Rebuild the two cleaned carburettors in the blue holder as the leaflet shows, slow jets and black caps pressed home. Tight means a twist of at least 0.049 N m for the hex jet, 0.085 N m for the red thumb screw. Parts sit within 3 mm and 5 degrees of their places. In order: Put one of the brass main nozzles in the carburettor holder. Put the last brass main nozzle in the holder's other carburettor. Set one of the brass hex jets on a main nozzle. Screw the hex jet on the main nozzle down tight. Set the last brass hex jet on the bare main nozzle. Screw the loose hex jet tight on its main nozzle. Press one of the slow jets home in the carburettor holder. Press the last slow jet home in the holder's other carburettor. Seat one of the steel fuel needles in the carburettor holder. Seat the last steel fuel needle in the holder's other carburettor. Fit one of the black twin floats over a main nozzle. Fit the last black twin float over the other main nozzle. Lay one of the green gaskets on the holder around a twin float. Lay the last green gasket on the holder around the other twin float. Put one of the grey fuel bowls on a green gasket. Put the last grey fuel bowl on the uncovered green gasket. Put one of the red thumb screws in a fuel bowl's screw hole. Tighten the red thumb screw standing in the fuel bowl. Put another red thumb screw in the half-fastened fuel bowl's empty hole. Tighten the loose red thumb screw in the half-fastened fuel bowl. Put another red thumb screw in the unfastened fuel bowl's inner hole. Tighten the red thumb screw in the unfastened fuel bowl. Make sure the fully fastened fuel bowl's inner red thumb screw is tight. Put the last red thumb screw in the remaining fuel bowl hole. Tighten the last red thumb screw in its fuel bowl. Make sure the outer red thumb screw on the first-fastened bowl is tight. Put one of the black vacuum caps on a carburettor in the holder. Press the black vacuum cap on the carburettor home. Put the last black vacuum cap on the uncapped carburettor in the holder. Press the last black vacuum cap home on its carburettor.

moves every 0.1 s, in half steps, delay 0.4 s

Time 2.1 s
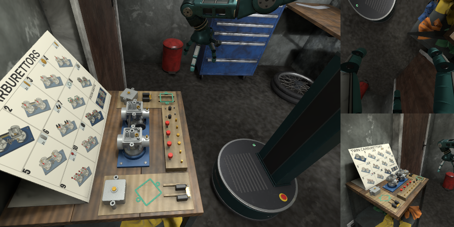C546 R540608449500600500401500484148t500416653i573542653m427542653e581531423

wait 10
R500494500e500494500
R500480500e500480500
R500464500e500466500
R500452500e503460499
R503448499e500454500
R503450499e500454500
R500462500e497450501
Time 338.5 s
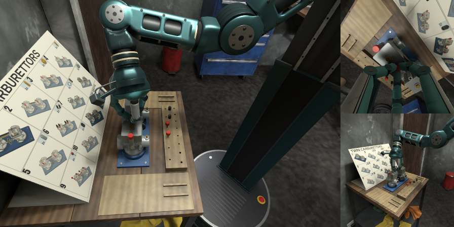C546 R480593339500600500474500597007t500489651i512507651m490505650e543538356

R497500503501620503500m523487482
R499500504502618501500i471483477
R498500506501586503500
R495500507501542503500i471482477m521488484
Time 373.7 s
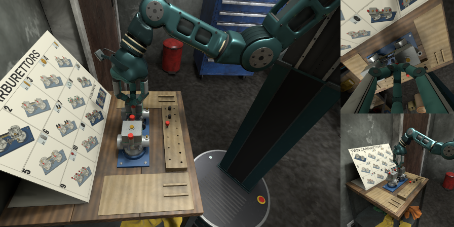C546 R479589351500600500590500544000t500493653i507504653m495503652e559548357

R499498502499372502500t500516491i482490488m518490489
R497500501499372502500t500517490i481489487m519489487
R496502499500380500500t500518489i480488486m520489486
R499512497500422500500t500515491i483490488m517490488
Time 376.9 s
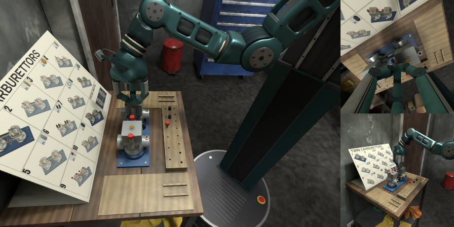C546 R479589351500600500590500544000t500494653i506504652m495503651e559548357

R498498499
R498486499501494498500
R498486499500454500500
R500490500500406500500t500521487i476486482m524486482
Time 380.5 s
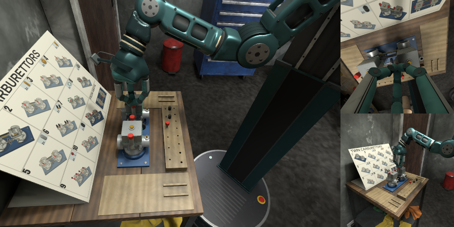C546 R479590351500600500574500568000t500493653i507504653m494503651e555546359

R500496500499378502500t500516490i482490487m518490488
R499498502499372502500t500517490i481489487m519489487
R497500501499372502500t500518490i480489486m520489486
R496502500500382500500t500518489i479488485m521488485
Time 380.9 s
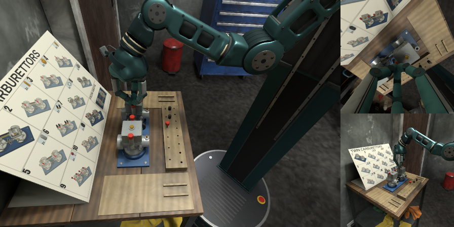C546 R479588351501600500583500556000t500493654i506504653m494503652e556546359

R498516499498422499500t500519488i479488484
R501530498498476499500t500517490i481489486m519489487
R502526501500544500500t500510494i489494493m510494493
R502520501502596501500t500508496i493496495m507496496
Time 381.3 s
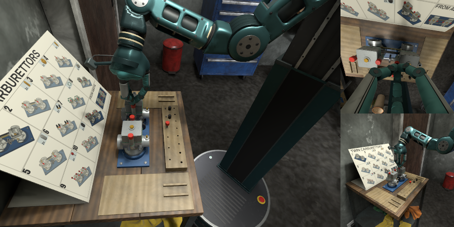C546 R479588351500600500509500600000t500494653i506504653m494503652e544538362

R502520501501624498500i492496496
R500520500501630498500t500509496i491495495m509495496
R501520498501632498500t500510495i489494494m510494495
R501520498500622500500t500511495i488493493m511494495
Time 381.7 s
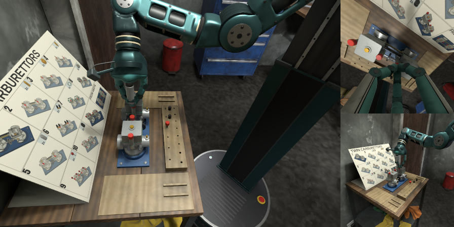C546 R479590351499600500506500600000t500493653i507504653m495503651e546540362

R501520498499580502500i487493493m512493494
R499520497500534500500t500512494i486492492m513493493
Rt500513493i485491491m514492492
R498520499t500514492i484491489m515491491
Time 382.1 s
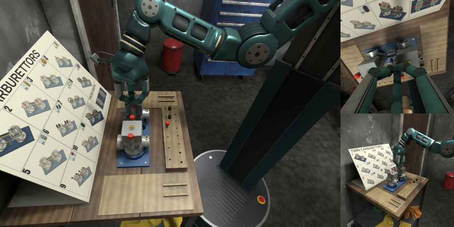C546 R479590351500600500581500559000t500493653i507504653m494503651e557547358

R498516499500502500500t500515492i483490489m516491490
R498502499t500516491i482490488m517490489
R498488499501494498500t500517491i481489487m518490489
R498486499501452498500t500516491i482490488m517490489
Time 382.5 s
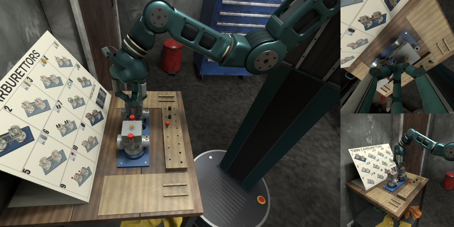C546 R479590351499600500592501538000t500493653i506504653m495503652e559548357

R500488500500406500500t500517491i481489487m519489488
R502494501499380502500t500518490i480489486m520489487
R499496502499374502500t500518489i479488485m520488485
R497500501499372502500t500519488i478488484m521488484
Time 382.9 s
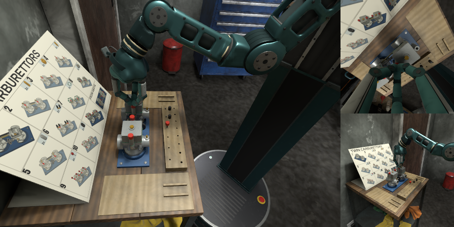C546 R479588351501600500591499542000t500494653i506504653m494503652e558547358

R496504499498380499500t500520488i478487483m522487483
R498518499498422499500t500521487i477486482m523487482
R498530499498476499500t500515491i483490488m517490489
R502526501500544500500t500508496i492495495m508496496
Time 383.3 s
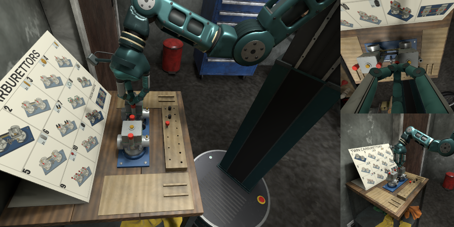C546 R479587351500600501530499595000t500494653i506504653m495503652e547541362

R502520501502596501500i493496495m507496496
R502520501501624498500i492495495
R500520500499630497500t500510495i489494494m509495495
R502520501501632498500t500510495i488493494m511494495
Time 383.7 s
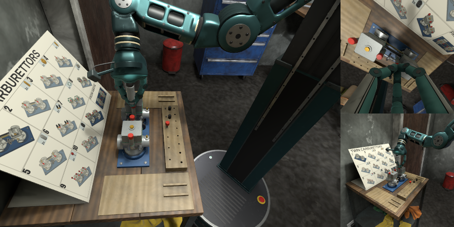C546 R478589351500600499489501599000t500494653i506504653m495503652e543537362

R503516499500624500500t500511495i487493493m512493494
R501502498500582500500t500512494i486492492m513493493
R499488497500526500500t500513493i485492490m514492492
R498486499500458500500t500514492i484491490m515491491
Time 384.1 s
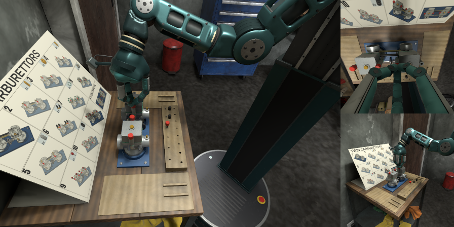C546 R479590351500600500566500575000t500494653i507504653m494503651e555546359

R499488502500406500500t500515492i484491489m516491490
R501496503499380502500t500516491i483490488m517490488
R499498502499374502500i482489487m518490487
R497500501499372502500t500517490i481489486m519489487
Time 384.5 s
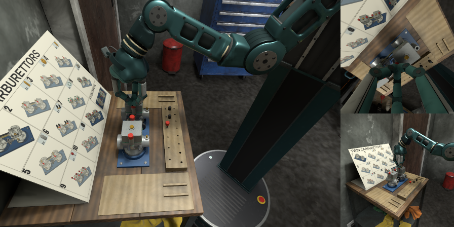C546 R479589351500600500592500539000t500493654i507504653m494503652e559548357

R496502499500380500500t500518489i480488485m520489486
R496516499500422500500t500519489i479488485m521488485
R499530497498476499500t500517490i481489487m518489487
R502526501500544500500t500509495i490494494m510494494
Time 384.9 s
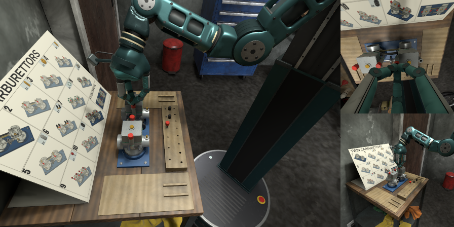C546 R479588351500600500530500595000t500493653i506504653m495503652e547541362

R502520501500596500500i491495494m509495495
R502520501501624498500t500517490i481489486m518490488
R501520498501632498500t500523486i474485479m525486481
R501520498501632498500t500524485i473485479m526485480
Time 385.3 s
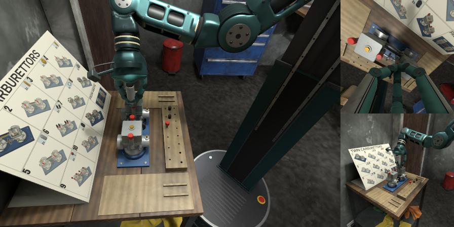C546 R478590351500600500486500599000t500494653i506504653m495503652e542536362

R501516498500622500500
R501502498499580502500
R501488498500528500500
R500484500500460500500
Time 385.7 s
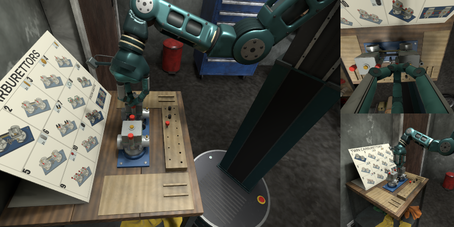C546 R479590351500600500566500575000t500494653i506504652m495503651e555546359

R500488500500406500500t500520488i477487483m523487484
R499496502499378502500t500522486i475486480m525486481
R499498502499374502500t500523486i474485480m526485480
R497498501500372500500t500523485i474485479m526485479
